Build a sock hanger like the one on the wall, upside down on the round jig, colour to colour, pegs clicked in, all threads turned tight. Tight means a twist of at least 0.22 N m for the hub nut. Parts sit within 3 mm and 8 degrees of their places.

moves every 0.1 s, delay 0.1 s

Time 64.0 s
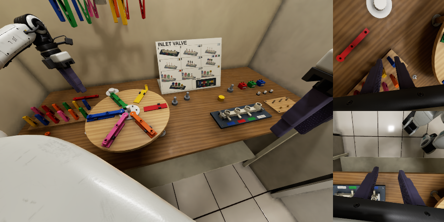C546 R574559285500600500401500488050e613496220 L393589366517598487588480456030e387536301 E528546

L477518532504545513500e524495524
L478517532505543512500e515499512
L484516525505534510500
L491513518504523506500
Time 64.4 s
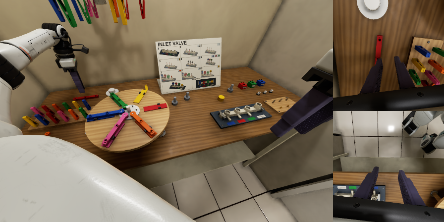C546 R574559285500600500401500488050e613496221 L383597379490599489543495410030e397534311 E528546

L495508509503512503500
hold
hold
L501500501
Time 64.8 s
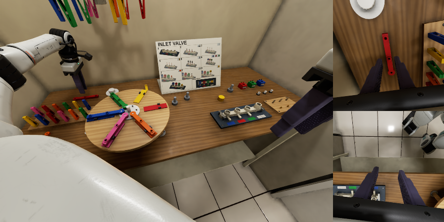C546 R574559285500600500401500488050e613496221 L380601383483598496522500402030e397535311 E528546

hold
L500506500
L500514500
L500520500
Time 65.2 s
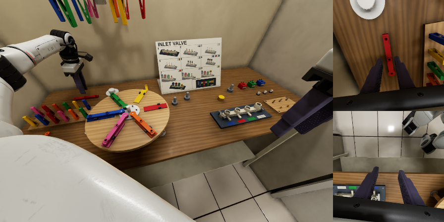C546 R574559285500600500401500488050e613496221 L380603384483598496522500403030e397536311 E528546

L500522499
L500520499
L500517500
L500510500
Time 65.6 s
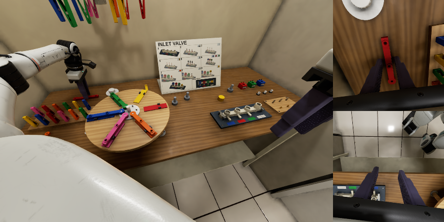C546 R574559285500600500401500488050e613496221 L380611383483598496522500403030e397538311 E528546

L500503500
hold
hold
hold
L500500500500500500470
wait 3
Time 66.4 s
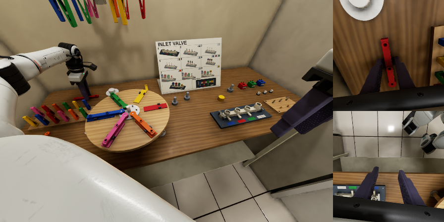C546 R574559285500600500401500488050e613496221 L380613383483598497522500403030e397539311 E528546

hold
hold
L500499500
L500492500
L501483500
